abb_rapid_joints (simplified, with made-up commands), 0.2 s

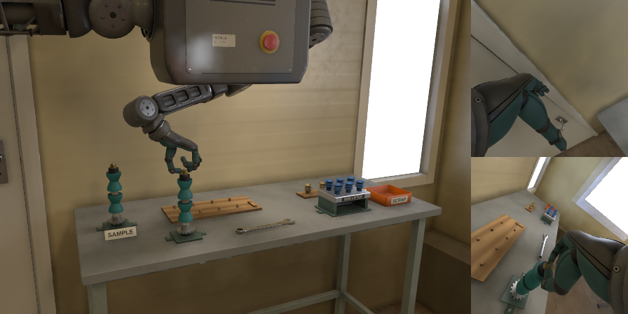R joints 63 -11 -111 96 83 -115 -147, 197 43 196, 0 -9 -100, -9 -99 9, 7, tips 17 30 107, 19 59 109, 6 44 74, -10 40 66. L joints 19 85 13 115 83 -88 24, 456 444 598, 0 0 -100, -100 0 0, 96, tips 15 12 123, 21 -106 124, 4 -106 125, -13 -107 122. Torso joints 563. Base. Camera -863 361 509, 89 -40 -23, -41 -91 1
T_ROB_R: MoveAbsJ [62.7,-11.4,-111.3,95.7,83.0,-115.2,-147.0], v10, fine, tool0;
T_ROB_R: g_MoveTo 6.7;
T_ROB_R: Set_thumb [17.1,29.8,107.0];
T_ROB_R: Set_index [18.7,59.4,108.9];
T_ROB_R: Set_middle [5.8,43.6,73.8];
T_ROB_R: Set_ring [-9.8,40.0,65.8];
T_ROB_L: MoveAbsJ [19.3,84.6,13.3,115.0,83.4,-88.1,23.7], v10, fine, tool0;
T_ROB_L: g_MoveTo 96.0;
T_ROB_L: Set_thumb [15.0,12.0,123.1];
T_ROB_L: Set_index [21.1,-105.6,124.2];
T_ROB_L: Set_middle [4.0,-106.2,125.3];
T_ROB_L: Set_ring [-12.6,-106.9,121.5];
Set_torso [563.3];
Set_base [0.0,0.0,0.0];

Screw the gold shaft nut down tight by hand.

T_ROB_R: MoveAbsJ [60.5,-9.1,-108.0,94.1,85.2,-114.6,-140.0], v80, fine, tool0;
T_ROB_R: g_MoveTo 0.0;
T_ROB_R: Set_thumb [18.2,35.4,103.9];
T_ROB_R: Set_index [18.7,55.0,105.3];
T_ROB_R: Set_middle [5.8,43.6,71.8];
T_ROB_R: Set_ring [-9.8,40.0,63.8];
T_ROB_L: MoveAbsJ [19.3,84.7,13.2,115.0,83.5,-88.0,23.7], v10, fine, tool0;
Set_base [0.0,0.1,0.0];
